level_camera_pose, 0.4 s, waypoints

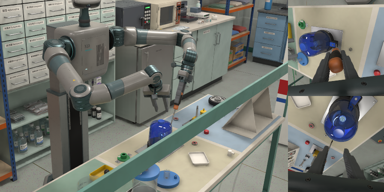R 116 798 1766, 23 87 44, -96 12 26, 44. L 210 813 1905, -24 89 -39, 35 46 82, 29. Base. Camera 1020, 1 38 92, 100 -3 0
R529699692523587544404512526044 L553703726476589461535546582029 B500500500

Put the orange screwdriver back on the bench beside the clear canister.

R546696711522576561410493542044 L553703726476589461535546582019
